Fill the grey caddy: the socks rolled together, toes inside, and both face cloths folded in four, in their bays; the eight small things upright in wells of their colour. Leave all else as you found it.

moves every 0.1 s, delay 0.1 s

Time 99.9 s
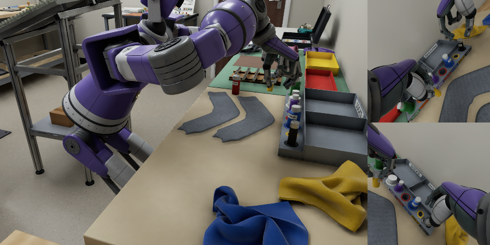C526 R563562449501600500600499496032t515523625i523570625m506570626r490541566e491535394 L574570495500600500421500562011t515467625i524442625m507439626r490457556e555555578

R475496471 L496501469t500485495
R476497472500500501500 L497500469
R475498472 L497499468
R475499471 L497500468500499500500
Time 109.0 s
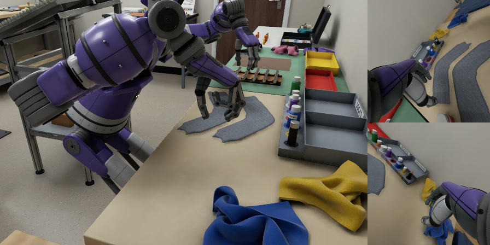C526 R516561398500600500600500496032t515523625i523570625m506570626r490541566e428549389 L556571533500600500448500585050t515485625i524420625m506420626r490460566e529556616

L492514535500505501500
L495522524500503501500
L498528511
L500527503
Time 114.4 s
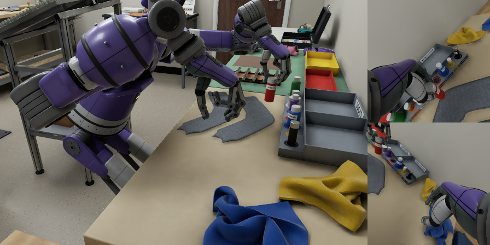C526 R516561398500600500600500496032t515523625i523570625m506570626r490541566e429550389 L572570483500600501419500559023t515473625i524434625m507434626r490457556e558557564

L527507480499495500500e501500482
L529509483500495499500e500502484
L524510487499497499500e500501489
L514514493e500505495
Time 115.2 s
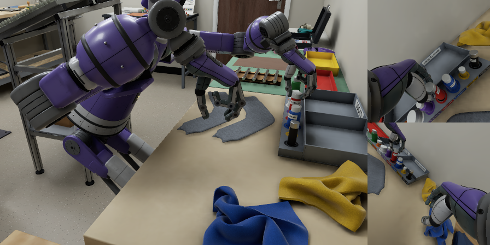C526 R516561398500600500600500496032t515523625i523570625m506570626r490541566e429550389 L588579471500600501414500550023t515473625i524434625m507434626r490457556e558558553

hold
L500500500
hold
hold
L500501500501500499500
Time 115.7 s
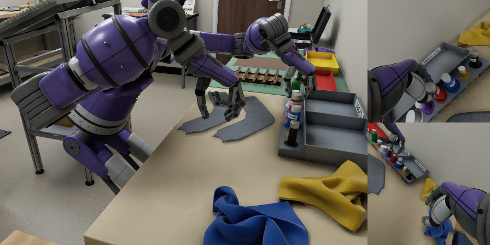C526 R516561398500600500600500496032t515523625i523570625m506570626r490541566e429550389 L588579471500600500414500550023t515473625i524434625m507434626r490457556e558559554

L500502501
L500503501501500498500
L500504501
L500504500501500499500
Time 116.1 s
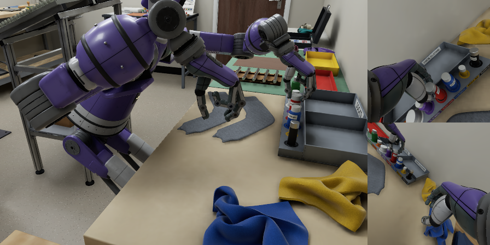C526 R516561398500600500600500496032t515523625i523570625m506570626r490541566e429550389 L588580471503600501414502551023t515473625i524434625m507434626r490457556e558559554

L501504500
L500504500
L500504501
L500505500
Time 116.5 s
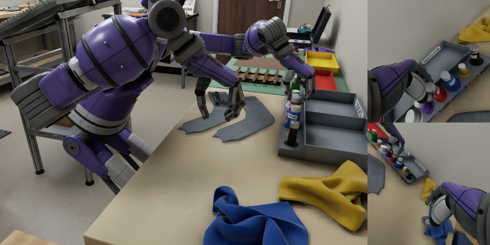C526 R516561398500600500600500496032t515523625i523570625m506570626r490541566e429550389 L588582472503600502414502551023t515473625i524434625m507434626r490457556e558560554

L500505500
L500504500
L500503500
L500504500
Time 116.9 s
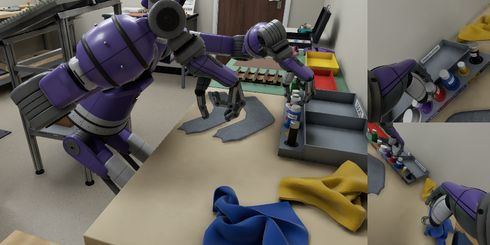C526 R516561398500600500600500496032t515523625i523570625m506570626r490541566e429550389 L588584472503600502414502551023t515473625i524434625m507434626r490457556e558561554

L500504500
L500504500
L500505500
L500505500
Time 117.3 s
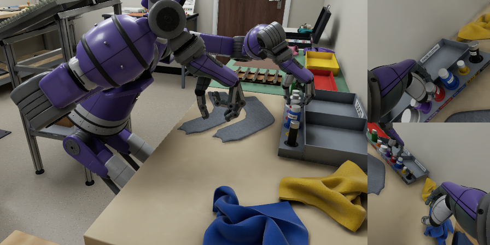C526 R516561398500600500600500496032t515523625i523570625m506570626r490541566e429550389 L588585472503600502414502550023t515473625i524434625m507434626r490457556e558562554

L500504500
hold
L500500500
hold
hold
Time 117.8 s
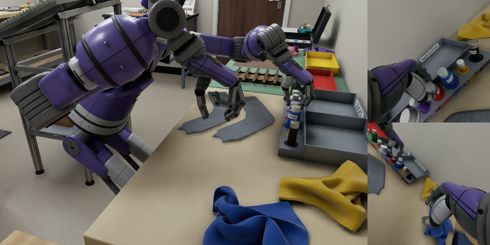C526 R516561398500600500600500496032t515523625i523570625m506570626r490541566e429550389 L588586472503600502414502551023t515473625i524434625m506434626r490457556e558563555

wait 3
Lt501487497i499506499m499508497
Lt500496499i500502500m500503499
Lt500501500i500499500m500499500
Lt500501500
Lt500501500i500498500m500498500
Lt500502500i500497500m500498500
Lt500505500i500494500m500493500r500501502
Lt500506500i500494500m500493499r500501505
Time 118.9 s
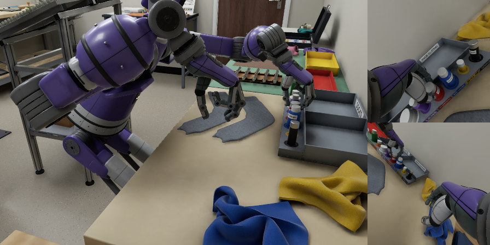C526 R516561398500600500600500496032t515523625i523570625m506570626r490541566e429550389 L588587472503600502414502551030t515476625i524431625m506431626r490457556e558563555

Lr500503506
Lr500502506
Lr500501505
Lm500501500
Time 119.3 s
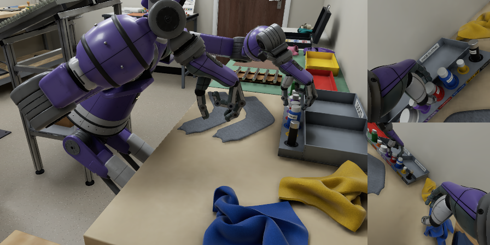C526 R516561398500600500600500496032t515523625i523570625m506570626r490541566e429550389 L588587472503600502414502551040t515481625i524426626m507425625r490460563e558563555

Lr500500502
hold
Lr500500501
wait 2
L500495500
L500489500
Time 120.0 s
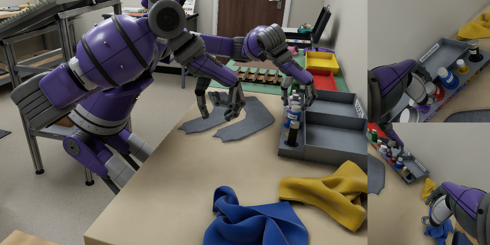C526 R516561398500600500600500496032t515523625i523570625m506570626r490541566e429550389 L588586472503600502414502551040t515481625i524426626m506426625r490460566e558563555

L500481500
L500475501
L501470503500501500500
L502466507500503500500
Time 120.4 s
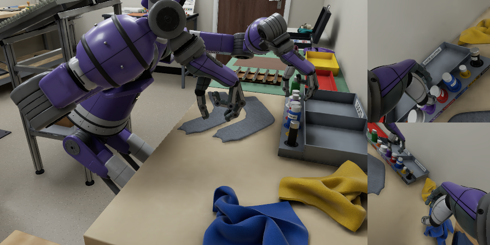C526 R516561398500600500600500496032t515523625i523570625m506570626r490541566e429550389 L588577472503600502414502551040t515481625i524426626m506426625r490460566e558559553

L504472516500506500500
L508479527500509500500
L511488533499511501500
L511491536499512502500e497499533
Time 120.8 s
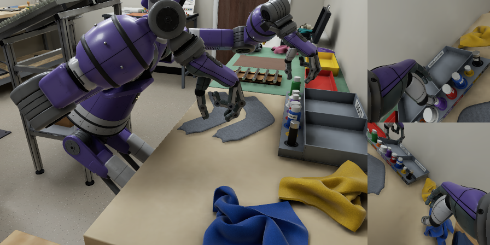C526 R516561398500600500600500496032t515523625i523570625m506570626r490541566e429550389 L590566480503600501420502560040t515481625i524426626m506426625r490460566e559554558

L511493535500513502500e496499531
L511492534500513501500e495500527
L510494530500511501500e495501522
L508495524500508501500
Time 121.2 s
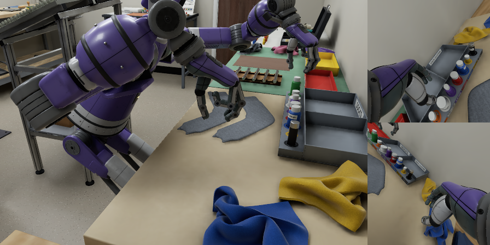C526 R516561398500600500600500496032t515523625i523570625m506570626r490541566e429550389 L595562496501600500433501574040t515481625i524426626m506426625r490460566e557554572

L505497517500505501500
L503498510500503500500
L502499505500502500500
hold
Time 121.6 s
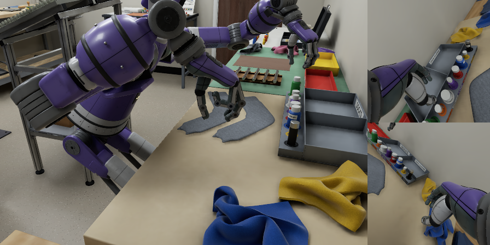C526 R516561398500600500600500496032t515523625i523570625m506570626r490541566e429550389 L597561502501600500438501579040t515481625i524426626m506426625r490460566e556554577

hold
hold
B496501498
B484504494
B469508488
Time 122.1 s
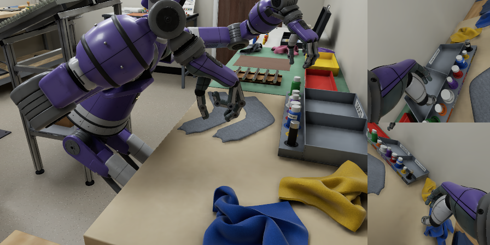C526 R515561398500600500600500496032t515523625i523570625m506570626r490541566e425550390 L597562502500600500439500579040t515481625i524426626m506426625r490460566e554554578

B456511484
B451512482
B452511482
B461509485
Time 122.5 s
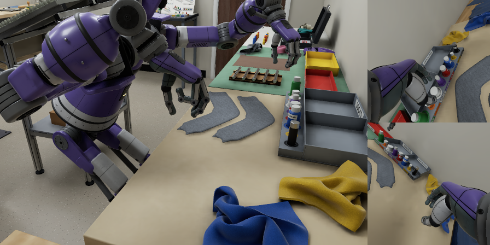C526 R491561405500600500600500491032t515523625i523570625m506570626r490541566e401550402 L578561505501600500443501582040t515481625i524426626m506426625r490460566e539554583

B474506490
hold
hold
hold
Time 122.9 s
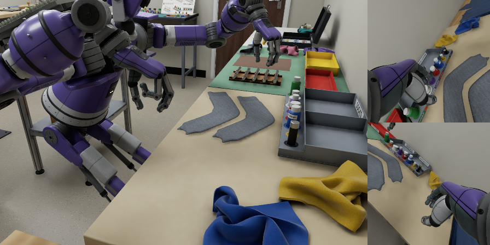C526 R479560409500600499599500488032t515523625i523570625m506570626r490541566e392550406 L568561507501600500445501584040t515481625i524426626m506426625r490460566e533554584

hold
hold
L499499500
hold
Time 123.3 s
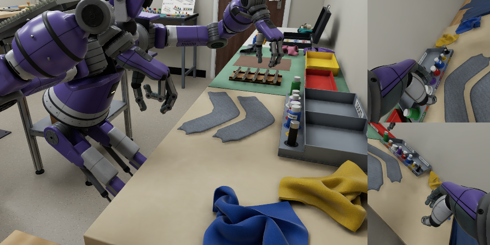C526 R481561408500600500599500488032t515523625i523570625m506570626r490541566e393550406 L570561506501600500445501584040t515481625i524426626m506426625r490460566e534554584

hold
hold
R503501503500499500500t500498500i500503500m500503500 L499501501500501500500
R507503506500497500500t500496500i500505500m500504500 L499504503500502500500
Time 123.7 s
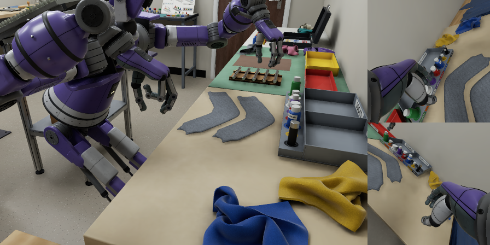C526 R481561408500600500599500488032t515523625i523570625m506570626r490541566e393550406 L570561506501600500445500584040t515481625i524426626m506426625r490460566e534554584

R511505511500495500500 L499506505500503500500
R515507515500493500500 L498508506500504500500
R520510518500491500500 L497510507500506500500
R524511522500489500500 L497512509500508500500
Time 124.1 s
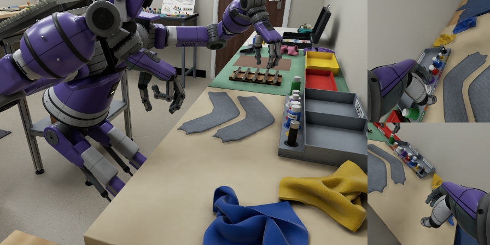C526 R485563412500600500600500496040t515519625i523575625m506574626r490541566e396549404 L569564508501600500449500586040t515481625i524426626m506426625r490460566e533556586

R527512526500487500500 L496515511500509501500
R529513529500486500500 L496516512500509501500
R531514529500486500500 L495516512500509500500
R531515529501486499500 L495516512500509500500
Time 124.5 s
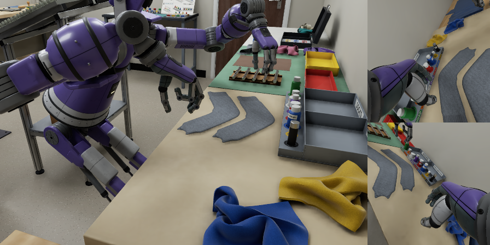C526 R499569425499600499598501517041t515519625i523575625m506574626r490541566e411547400 L567571513500600500462500593040t515481625i524426626m506426625r490460566e531561593

R531514529501486499500 L496516512500510500500
R530514529500487499500e536497497 L496516512500510500500
R531515530500486499500e538497499 L495518512500509501500
R531514529500486500500e539498501 L495519511500509501500
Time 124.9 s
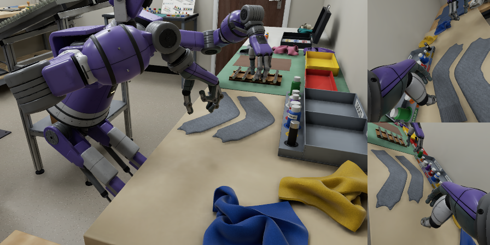C526 R511575436500600500593501536041t515519625i523575625m506574626r490541566e423546399 L565577517501600500475500597040t515481625i524426626m506426625r490460566e529564597

R531514529500486500500 L496522511500509501500
R530514528500486499500 L497522510500508500500
R529518528500487499500 L497523508500506500500
R526523525500488499500 L498524505500504500500
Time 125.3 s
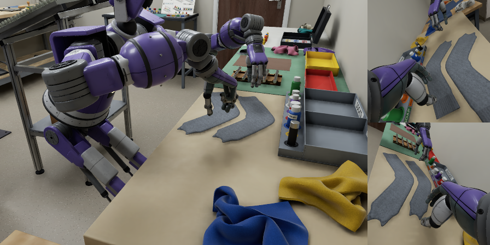C526 R526582451500600500582501557041t515519625i523575625m506574626r490541566e446547402 L563587523500600500489500599040t515481625i524426626m506426625r490460566e525570603

R518526517500492499500 L499523502
R510529509501496500500 L500520500
R504527504501498500500e503508501 L500516500
R501521501 L500512500
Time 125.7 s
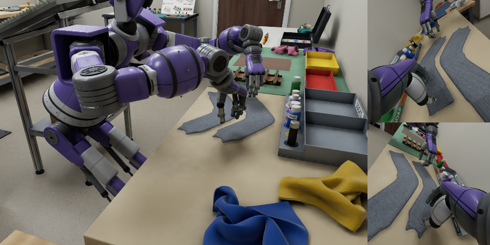C526 R533593457499600500576500565041t515519625i523575625m506574626r490541566e452551404 L563596524500600500491500600040t515481625i524426626m506426625r490460566e523573604

R499514500 L499508500
R499510500 L500505500
L500502500
hold
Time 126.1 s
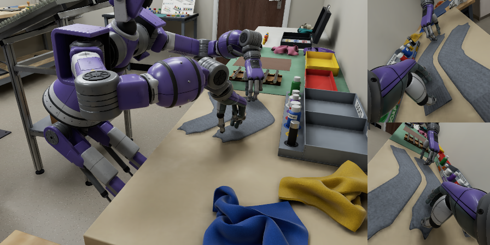C526 R533600457500600500575500566041t515519625i523575625m506574626r490541566e452553404 L563600524500600500491500600040t515481625i524426626m506426625r490460566e522575604

R500500500 L500500500
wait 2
R500501500 L500501500
R500502500 L500502500
R500503500 L500503500
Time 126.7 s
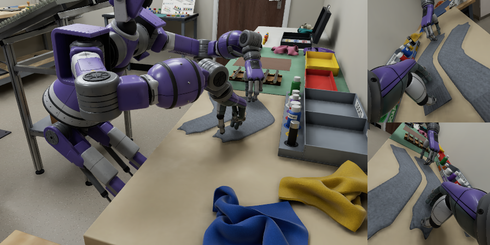C526 R533601457500600500575500566041t515519625i523575625m506574626r490541566e452553404 L563601524500600500491500600040t515481625i524426626m506426625r490460566e522575604

R500503500 L500503500
R500503500 L500503500
R500503500 L500503500
R500502500 L500503500
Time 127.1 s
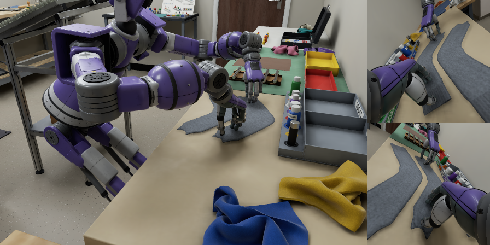C526 R533602457500600500575500566041t515519625i523575625m506574626r490541566e452554404 L563602524500600500491500600040t515481625i524426626m506426625r490460566e522576604

R500502500 L500503500
R500503500 L500503500
R500503500 L500503500
R500503500 L500503500t500499500
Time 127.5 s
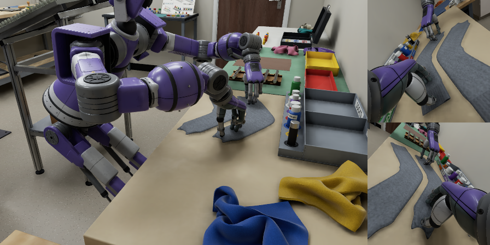C526 R533603457500600500575500566041t515519625i523575625m506574625r490541566e452554404 L563603523500600500491501600040t515481625i524426625m506426625r490460566e522576604

Lt501499500m500499500
hold
Ri501500500m501500500
hold
Rt501501499 Lt501499499
R500503500t501504500i500497500m500497500 Lt501496500i500503500m500502500
Rt500505500i500495500m500495500 Lt500495500i500505500m500505500
Li500505500
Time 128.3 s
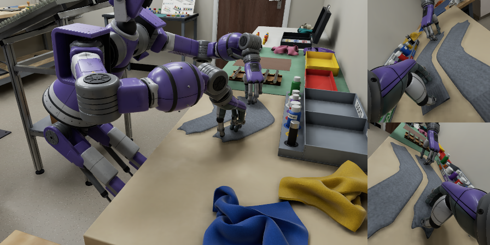C526 R533603457500600501575499566037t515521624i524573625m507572625r490541566e452555404 L563603523500600499491501600037t515479624i524427625m506427625r490460566e522576605

Rt500505500i500495500m500495500 Lt500495500i500506500m500505500
Rt500505500i500495500m500495500 Li500506500m500505500
R500503499t500505500i500495500m500495500 Lt500496500i500506500m500505500
Rt500505500i500495500m500495500 Lt500495500i500506500m500505500
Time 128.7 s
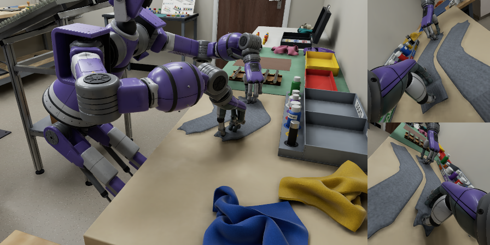C526 R533603458500600500575499566028t515525625i524568625m507567625r490541566e452555404 L563603523500600499491501600027t515475624i524433626m506432625r490460566e522576605

Rt500505500i500495500m499495500 Lt500495500i500506500m500505500
Rt500505500i500495500m499495500 Lt500495500i500506500m500505500
Rt500505500i500495500m500495500 Lt500495500i500507500m500505500
Rt500505500i500495500m500495500 L500504501t500495500i499507499m500505500
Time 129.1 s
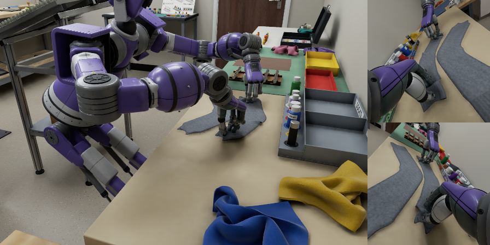C526 R533603457500600501575499566015t515531625i524561625m506561625r490541566e452555404 L563603523500600499491501600015t515469625i524440626m507439625r490460566e522576604

Rt500505500i500495500m500495500 Lt500495500i499508499m500505500
Rt500505500i500494500m500494500 L501503501t500495500i499507499m500505500
Rt500506500i499494500m500494500 Lt500494500i500507500m500506500
Rt500506499i499493499m500494499 Lt500494500i500507499m500506500
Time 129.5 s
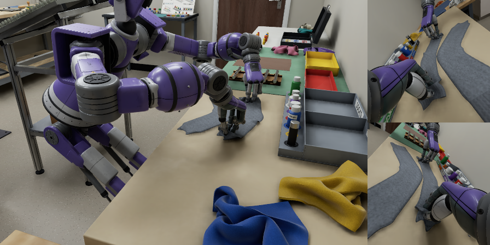C526 R533603458501600501575499566004t515536625i524555626m507556626r490541566e452555404 L563603523500600499491501600003t515464625i524446626m507445626r490460566e522576604

Rt500507499i500493498m500493499 L500503501501500500500t500493499i499507498m500506499
Rt500508499i500493498m500499499 Lt500493499i499505498
Rt501510497i498495498m499496498 Lt501485495i497508497m499507496r500500499
Rt502521492i496491497m499490495r500500497 Lt503474489i496512495m498512493r500500497
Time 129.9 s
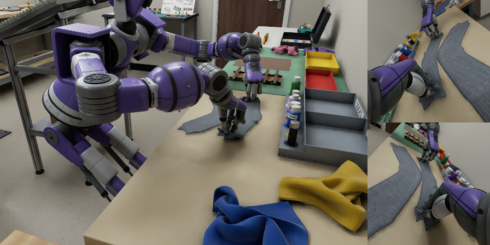C526 R533603457501600501575499566000t515538626i525551626m507554626r490541566e452555404 L563603523500600500491501600000t515463626i525448626m507447626r490460566e522576604

R500503499t503530486i495486494m498485492 Lt504467485i494516493m498516491
Rt504531485i495484493m498485492r500500497 Lr500500497
Rm499485492r500500497 Lr500500497
Rt505530486i494488495r500500497 Lt502468485r500500497
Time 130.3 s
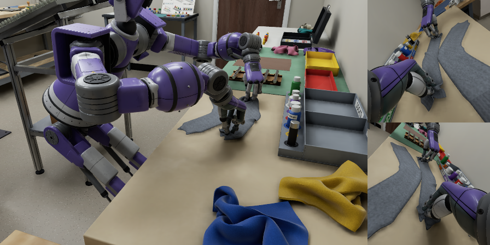C526 R533603457500600500575499566000t514541625i526548625m506553625r490541563e452555404 L563603524500600500491500600000t517461625i528450626m504452624r490460562e522576604

R499503500m497484492r500500497 Lr500500497
Rr500500497 Lr500499497
Rt503531486 Lr500499497
Rr500501497
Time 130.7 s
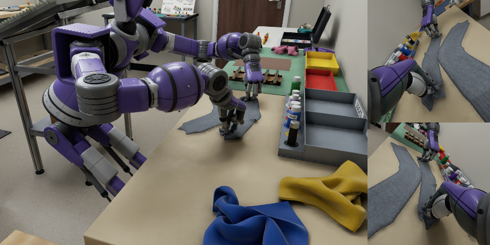C526 R533603458500600500575499566000t515541625i525548625m507553626r490541559e452555404 L563603524500600500491500600000t517461625i528450626m504452624r490460559e522576604

Ri494487494 Lr500499498
R500504499
Rt504531485r500501499 Lr500499499
R500503499i494489495 Lr500499500
Rr499501500
hold
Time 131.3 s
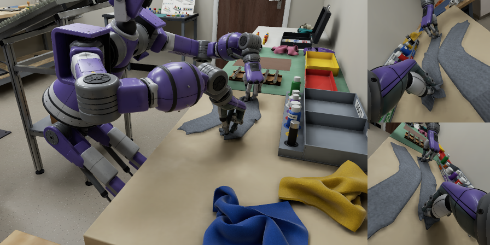C526 R533603457500600500575499566000t515541625i526546624m507553626r490543556e452555404 L563603524500600500491500600000t517461625i528450626m504452624r490457556e522576604

hold
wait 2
R500504500
hold
L501504500
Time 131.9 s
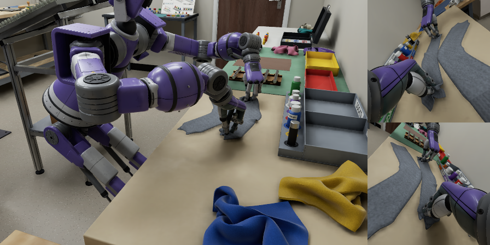C526 R533603458501600500575499566000t515542625i524543623m507554626r489543556e452555404 L563603524500600500491500600000t517461625i528450626m504452624r490457556e522576604

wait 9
R500504499
R500504498499498501500t503525489i497496498m498487494 L501503501500502500500t501474488i493511495m501507495
R500503497499497501500t501505496i500509502m499502498r501498504 L501503503500503500500t500493496i496498500m501492500r500501504
R500503496500496500500t500483500i500526503m500516499r501498508 L501503504500504500500t499514499i497482500m501482501r500502508
R499503495500495500500t501478500i501528502m501519500r500500507 L501503504500505500500t498521500i498480500m500477501r500500507
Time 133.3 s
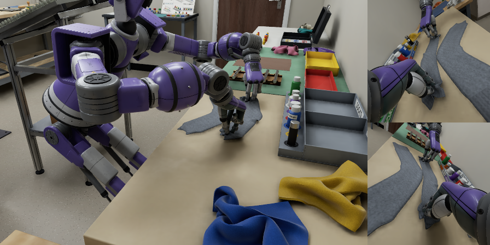C526 R533603457500600500573500568000t513542624i523546624m506556625r490541559e452555404 L563603524500600499494501600000t517460624i526446626m506447624r490458559e522576604

R499503495500495501500t501477501i500524499m500519500r500499506 L502503504501506500500t498523501i499480499m501479501r500501505
R500503495500495501500t500489500i499522498m500513500r500499503 L502502504501506501500t499514500i498483498m501489500r500501503
R500502496500494501500t500497500i499516498 L501502504500505501500t500508499i498488498m500495500
R500502496500494500500i499511498m500505500 L501502504500505500500i498492499
